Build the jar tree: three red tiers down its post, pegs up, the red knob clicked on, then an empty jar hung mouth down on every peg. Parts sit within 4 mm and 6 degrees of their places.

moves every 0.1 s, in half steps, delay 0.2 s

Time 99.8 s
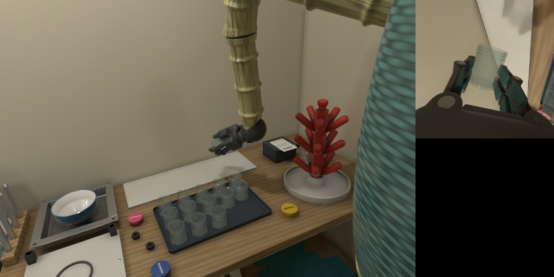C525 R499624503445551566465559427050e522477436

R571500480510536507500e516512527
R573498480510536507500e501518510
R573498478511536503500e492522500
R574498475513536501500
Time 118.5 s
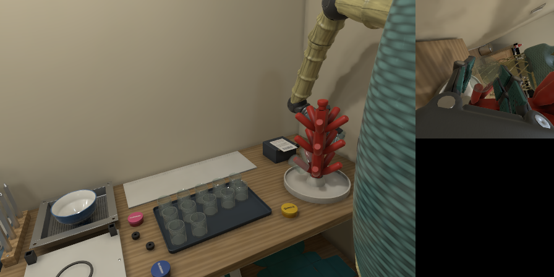C525 R618625504546535418454431444050e604501489

R498498499
hold
hold
hold
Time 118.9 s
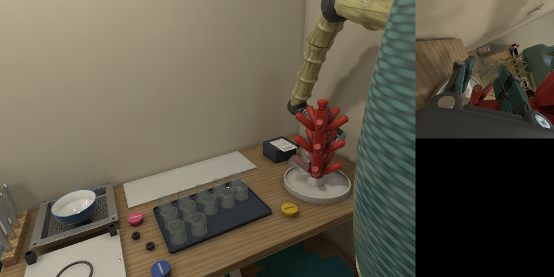C525 R618626503546533418453430445050e603503489

R494506493502502501500
R486514487505506503500
R478526479507510509500
R472536475510514514500
R474538474512518513500
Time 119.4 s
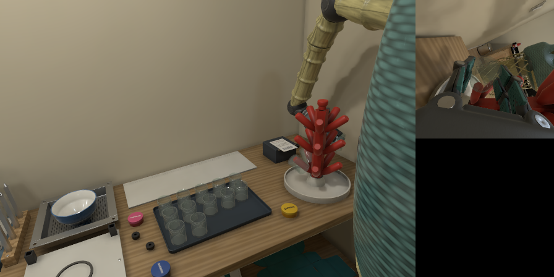C525 R617627501544535418453431445050e603503489

R477536475512518513500
R482534480510514512500
R488528487507510509500
R492520492505508505500
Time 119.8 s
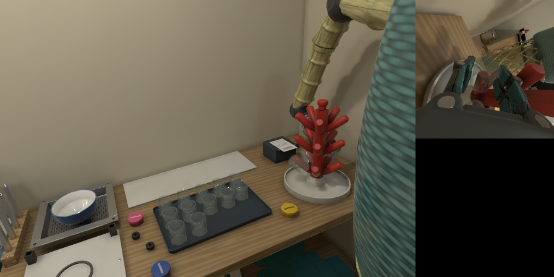C525 R611636496531545416454431445050e609503490

R495512495
R499504496502502501500
hold
hold
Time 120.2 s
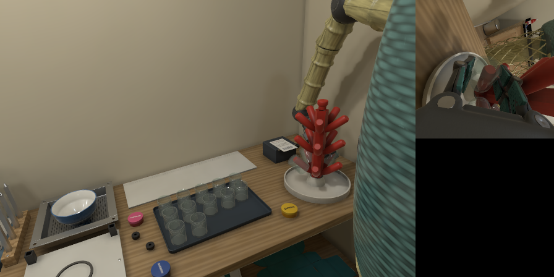C525 R609641494524550417453431445050e611505491

hold
R500500500500500500512
hold
R499498498
